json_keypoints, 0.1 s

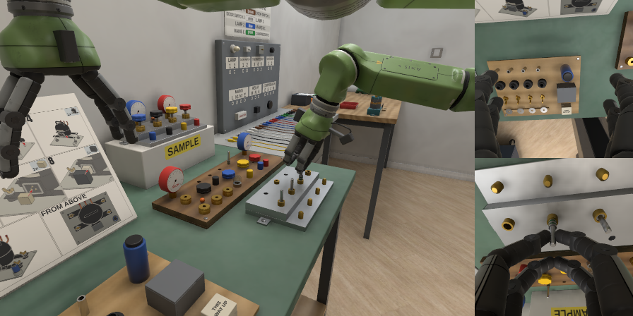R 416 -140 61, 34 0 -94, 0 100 0, 2, tips 18 -10 146, 18 8 146, -18 5 145, -18 -6 145. L 529 323 213, 0 0 -100, 0 -100 0, 126, tips 18 74 147, 18 -74 147, -18 -74 147, -18 74 147. Base. Camera 156 473 323, 55 -76 -35, -81 -59 0
{"right": {"points": [374.9, -139.3, 174.1, 416.1, -150.4, 61.5, 416.1, -128.9, 61.4], "thumb": [18.4, -9.5, 146.0], "index": [18.4, 8.0, 146.4], "middle": [-18.4, 5.4, 145.2], "ring": [-18.4, -5.6, 145.1]}, "left": {"points": [529.2, 323.1, 333.2, 529.0, 250.2, 213.1, 528.9, 396.3, 213.2], "thumb": [18.4, 74.0, 146.6], "index": [18.4, -74.1, 146.5], "middle": [-18.4, -74.1, 146.5], "ring": [-18.4, 74.1, 146.5]}, "base": [0.0, 0.0, 0.000]}

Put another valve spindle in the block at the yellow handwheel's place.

{"right": {"points": [374.1, -139.2, 164.6, 415.7, -149.1, 52.0, 415.7, -129.1, 52.1], "thumb": [18.4, 1.5, 141.2], "index": [18.4, -8.1, 138.3], "middle": [-18.4, -8.4, 138.2], "ring": [-18.4, 8.2, 138.1]}, "left": {"points": [529.1, 323.0, 333.2, 529.0, 250.1, 213.1, 529.0, 396.2, 213.3]}}
